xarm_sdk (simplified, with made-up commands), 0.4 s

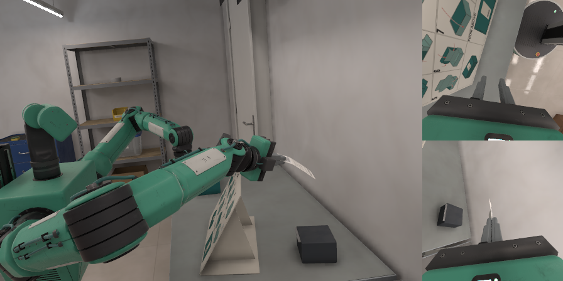R 717 -96 382, 78 57 -27, 37 -7 93, 0. L 446 259 202, 0 1 -100, -100 0 0, 29. Base. Camera 464 -995 647, 7 98 -21, 99 -9 -9
right.set_servo_cartesian([717.5, -95.8, 381.7, 106.0, -15.4, 121.7])
right.set_gripper_position(1)
left.set_servo_cartesian([446.1, 259.2, 202.2, 179.8, 0.5, -90.1])
left.set_gripper_position(226)
base.move(0.0, 0.0, 0.0)

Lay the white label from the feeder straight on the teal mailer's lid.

right.set_servo_cartesian([717.4, -92.8, 382.0, 106.1, -15.2, 121.6])
right.set_gripper_position(0)
left.set_servo_cartesian([446.1, 261.7, 201.6, 179.8, 0.3, -90.1])
base.move(-8.6, 68.9, 0.5)
